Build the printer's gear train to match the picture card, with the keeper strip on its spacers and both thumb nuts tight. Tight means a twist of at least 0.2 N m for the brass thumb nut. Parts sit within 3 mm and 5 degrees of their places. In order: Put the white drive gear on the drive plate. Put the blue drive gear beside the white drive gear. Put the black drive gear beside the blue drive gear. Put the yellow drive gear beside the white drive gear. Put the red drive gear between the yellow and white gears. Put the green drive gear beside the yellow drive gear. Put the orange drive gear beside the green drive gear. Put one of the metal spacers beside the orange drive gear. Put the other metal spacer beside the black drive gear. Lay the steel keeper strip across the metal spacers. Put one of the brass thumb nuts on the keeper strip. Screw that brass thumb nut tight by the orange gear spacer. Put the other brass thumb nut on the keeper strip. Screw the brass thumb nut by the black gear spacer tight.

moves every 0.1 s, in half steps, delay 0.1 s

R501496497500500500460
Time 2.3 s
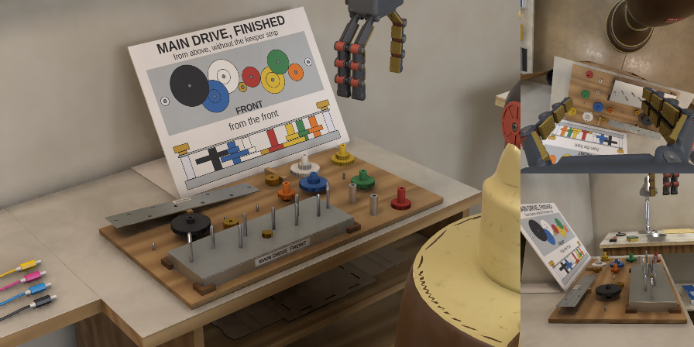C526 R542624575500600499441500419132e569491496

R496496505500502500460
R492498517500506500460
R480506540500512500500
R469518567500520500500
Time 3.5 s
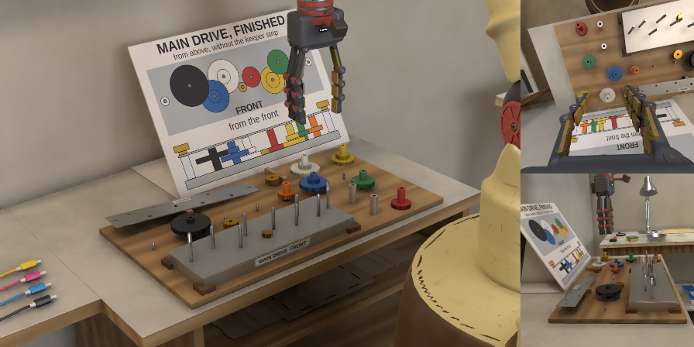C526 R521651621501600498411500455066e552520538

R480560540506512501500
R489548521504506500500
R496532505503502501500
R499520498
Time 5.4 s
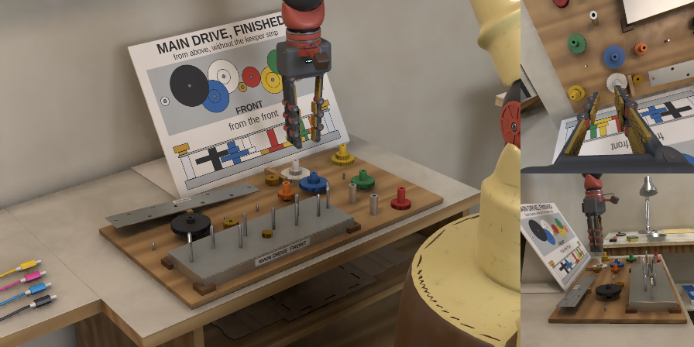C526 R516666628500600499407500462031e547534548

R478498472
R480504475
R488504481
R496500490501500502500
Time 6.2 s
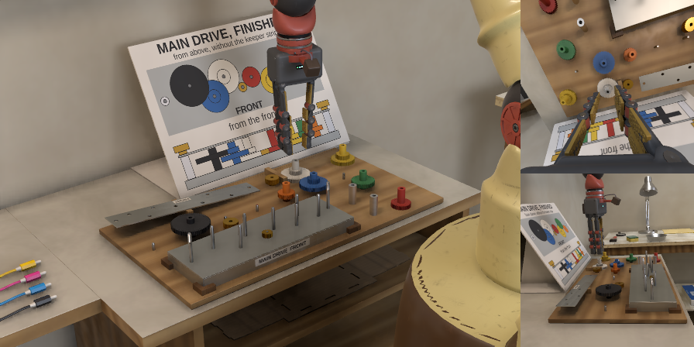C526 R512667623500600500407500462031e545532546

R499514498
R501524497
R501528497
R501526497
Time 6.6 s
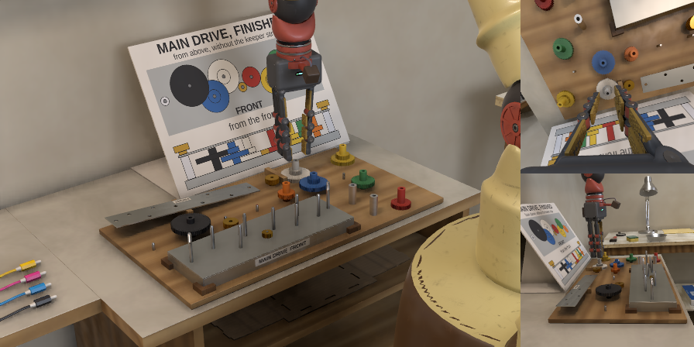C526 R512671623500600499407500462031e544534547

R499518498500500500469
R499510498
R500506496
hold
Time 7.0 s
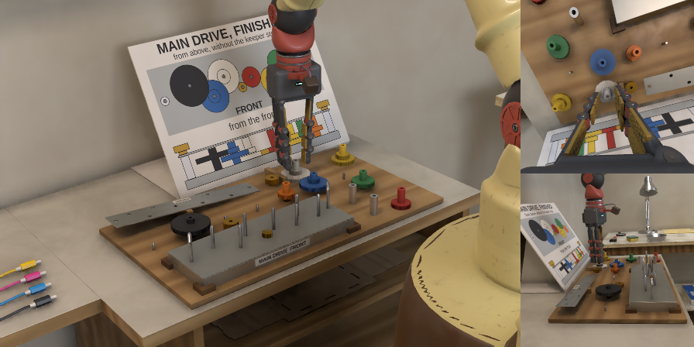C526 R512675624500600499407500462031e543538549

hold
hold
hold
hold
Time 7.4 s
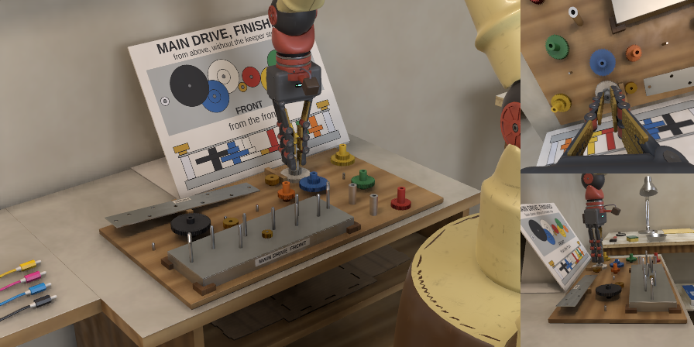C526 R512675623500600499407500462012e543538549

R501484497
R501468497
R501440497
R500420493
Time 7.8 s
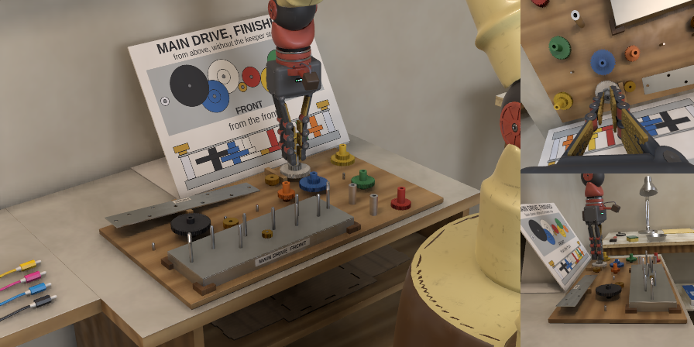C526 R512672623500600499407500462011e544536548

R495408480
R488414458
R477432432
R469452409
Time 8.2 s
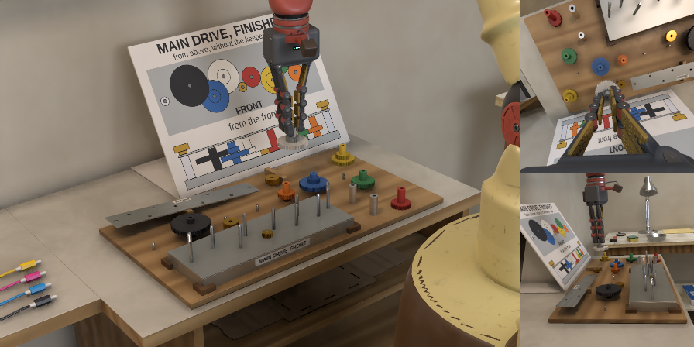C526 R510655618500600500407500462011e545525540

R463474388
R461488381
R459496377
R460496379498502501500
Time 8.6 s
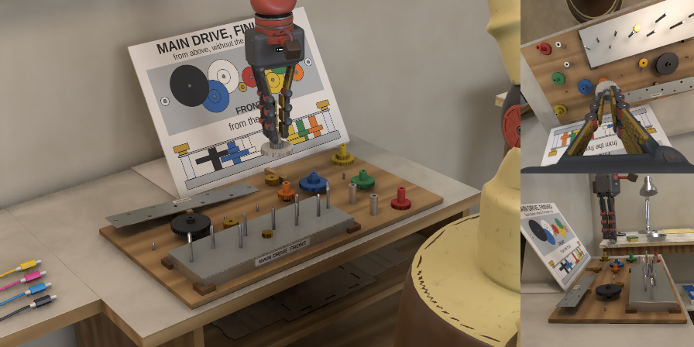C526 R502650595500600500407500462011e544514526

R460496379
R461498381
R465498390
R469498404
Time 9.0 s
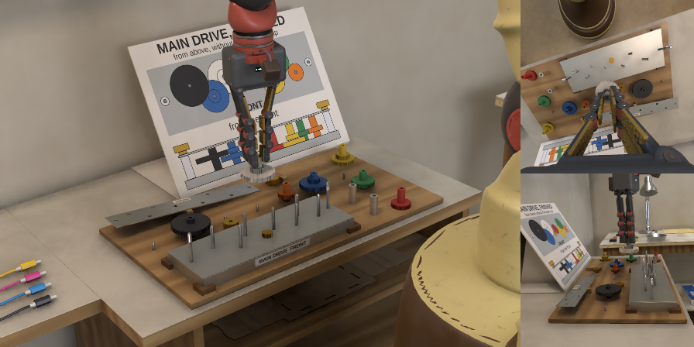C526 R494650571500600500407500463011e541507513

R476502428
R484508451
R493522474
R498530489
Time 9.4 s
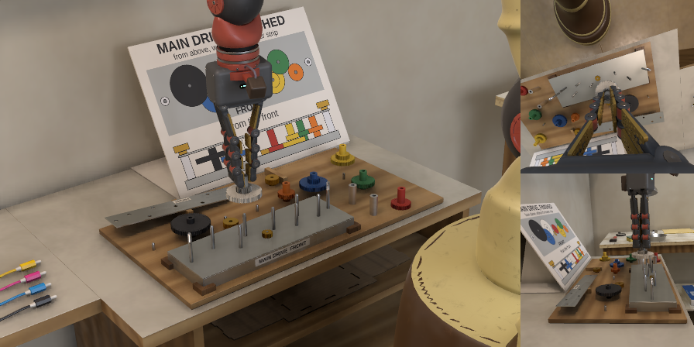C526 R489652557500600500407500463011e539505505

R501526497
R502514499
R503504498
hold
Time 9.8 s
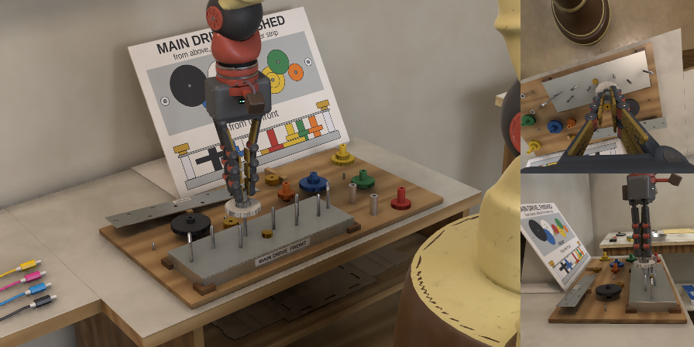C526 R488657556500600499407500463011e537508507

hold
hold
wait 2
R501496502
hold
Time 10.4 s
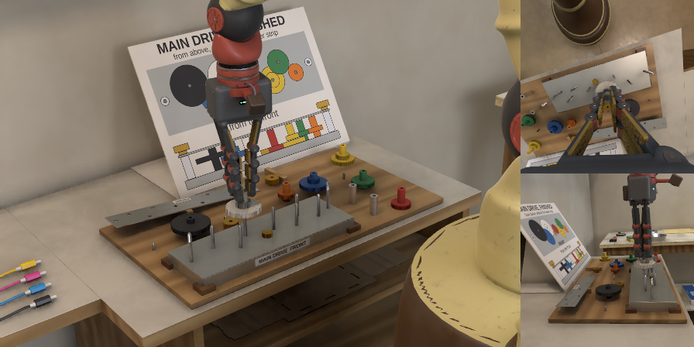C526 R489657556500600499407500463011e537508507

R503498501
hold
hold
hold
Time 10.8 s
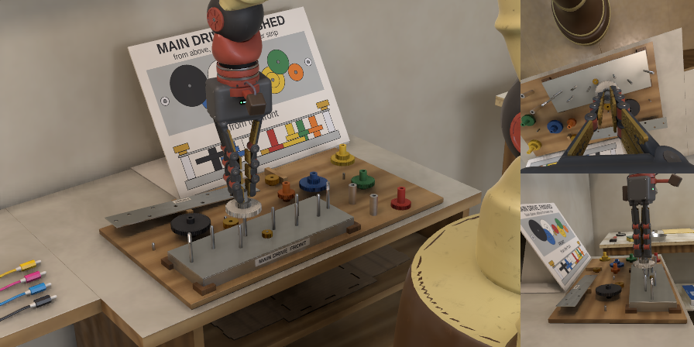C526 R489657557500600499407500463011e537508507

R503500501
R503502501
R502506499
R502508499
R502510499
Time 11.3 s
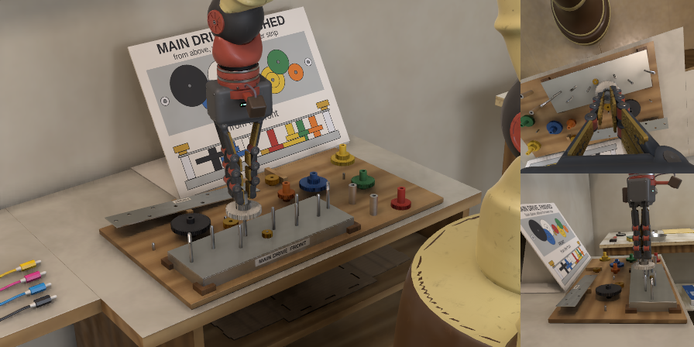C526 R489659557500600499407500463011e536508508

R502508499
hold
R502498499
hold
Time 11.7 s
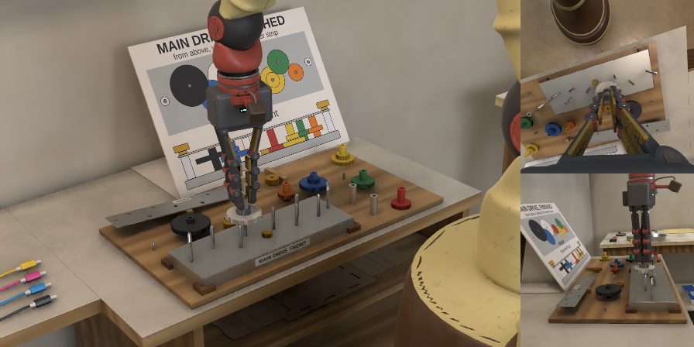C526 R489660557500600499407500463011e535509509

hold
R502506499
R502516499
R502528499
R502530499
R502528499
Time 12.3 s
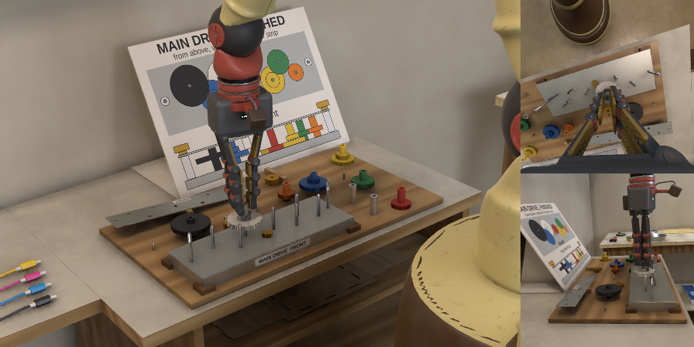C526 R489664557500600499407500463011e534511510

R502520499
R502510499
R502504499
hold
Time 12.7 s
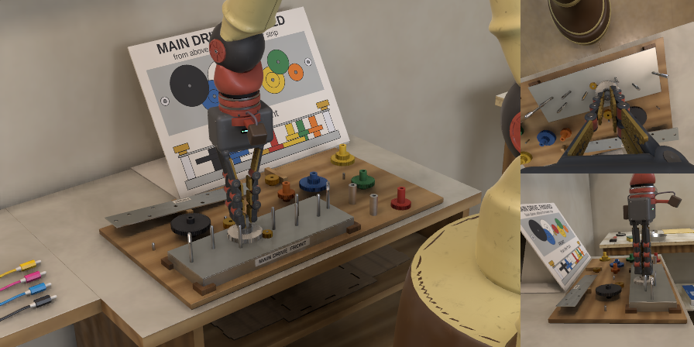C526 R489669557500600499407500463011e532514512

hold
R502500499500500500510
hold
hold
hold
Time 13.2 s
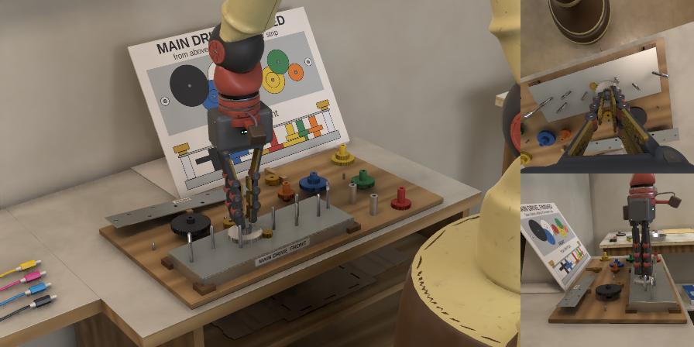C526 R489669557500600499407500463012e532514512

hold
hold
R503490498
R503478498
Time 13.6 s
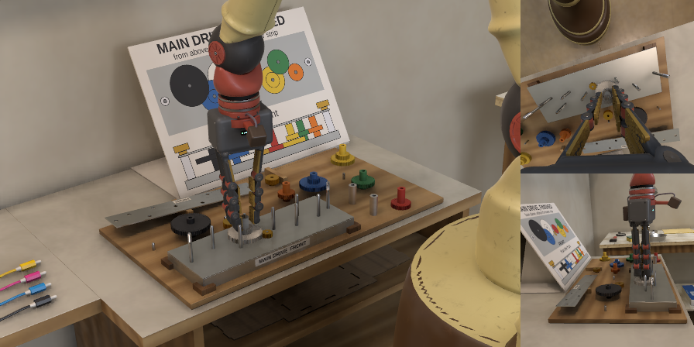C526 R489670557500600499407500463021e532515513

R503464501500500500510
R503452505500498500500
R512456519500496500500
R525470536500492500500
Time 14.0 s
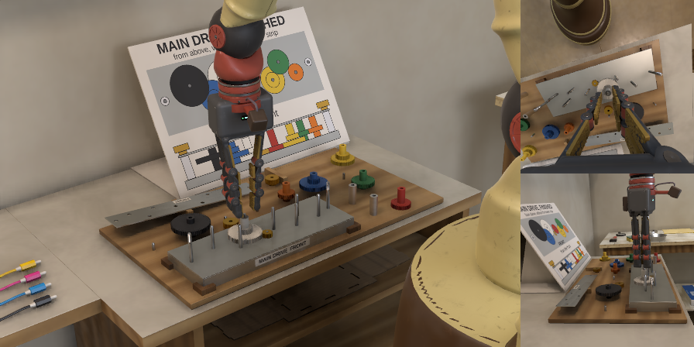C526 R489662557500600500407500462023e534511510

R538486561500486500500
R549494583500482500500
R558496596500480500500
R563496602500478500500
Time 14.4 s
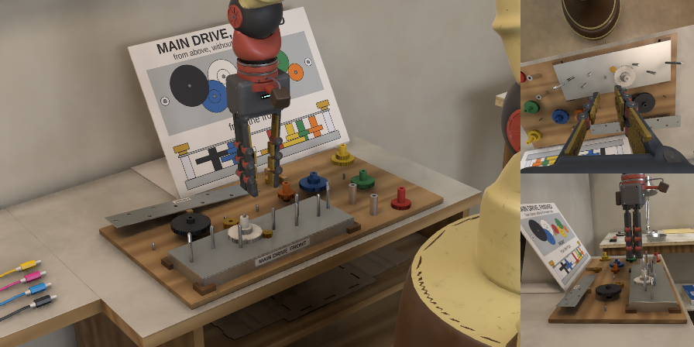C526 R497660571500600499412499453031e539511515

R565496604502476499500
R565498604502476499500
R560498597502478499500
R555496588502480499500
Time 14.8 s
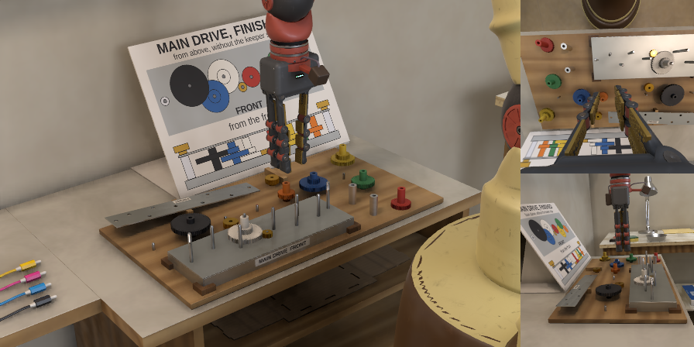C526 R510660593500600498421499439031e545515526

R544498571503484498500
R534502552503488498500
R522510531502492499500
R510520515
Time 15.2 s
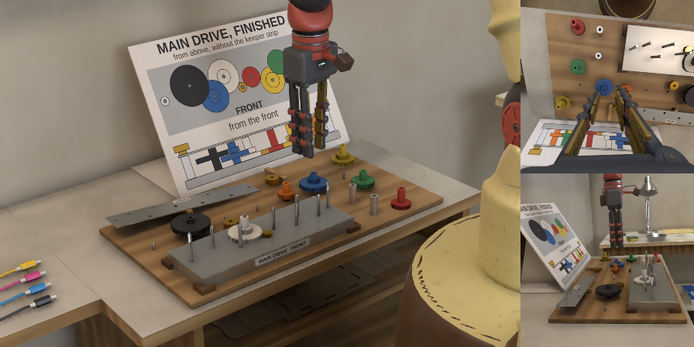C526 R519661607500600499428499430031e549520535

R504524502503498501500
R502518499
R501508497
hold
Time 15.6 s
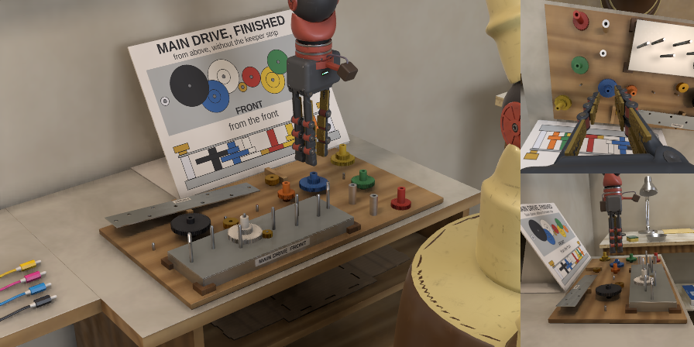C526 R520666609500600499429499429031e549523538

R501498497
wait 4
R500494496
hold
hold
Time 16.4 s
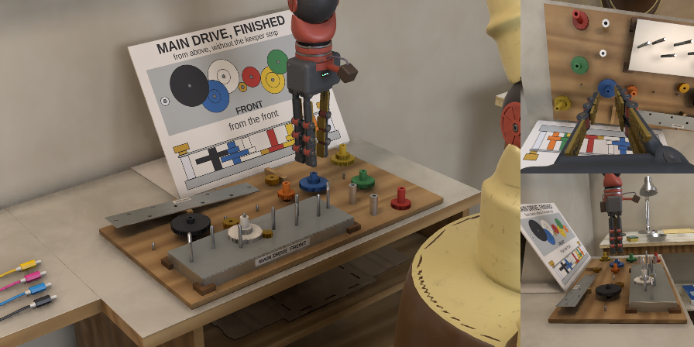C526 R520666609500600500429499429031e549523538

hold
R501506497
R501516497
R500524496
R499526498
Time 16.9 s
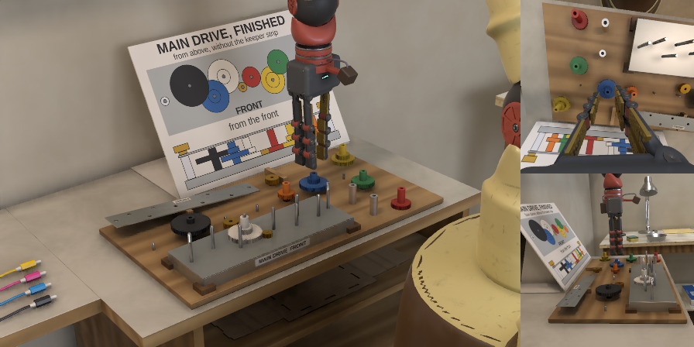C526 R520668608500600499429499429031e549524538

R500524496
R500520496499500498469
R501512497
R501506497
